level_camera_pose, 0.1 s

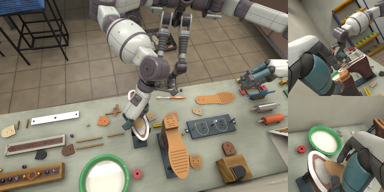R -11 692 288, 0 100 -1, -70 -1 -71, 23, tips 24 28 133, 25 88 136, 9 55 79. L 410 525 372, -53 84 -4, 84 53 11, 30, tips 22 -32 153, 30 -83 155, 6 -83 155. Base. Camera 909, 3 86 51, 100 -3 0
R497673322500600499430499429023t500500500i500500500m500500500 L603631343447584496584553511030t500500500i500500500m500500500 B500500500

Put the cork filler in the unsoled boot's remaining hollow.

R500674320499600499419498441007t500504499i501495498 L603631343447584495584554511031
